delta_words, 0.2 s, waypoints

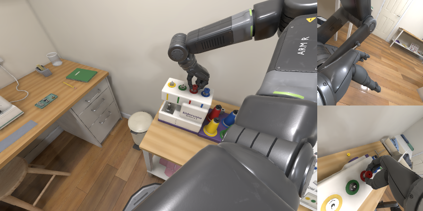R 176 395 457, 0 100 0, 100 0 7, 18, tips 14 31 124, 25 63 125, 7 63 125, -11 43 56, -22 42 51. L -219 879 -344, 12 47 -88, -99 3 -12, 96, tips 15 12 123, 21 -106 124, 4 -106 125, -13 -107 122, -28 -104 102. Base. Head -37 49. Camera 1418, 1 76 65, 100 -1 0

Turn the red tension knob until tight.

R left 1 up 1 away 1 ccw 1 close 14t501507498i498496499m499496499r500500500l500500500 L right 0
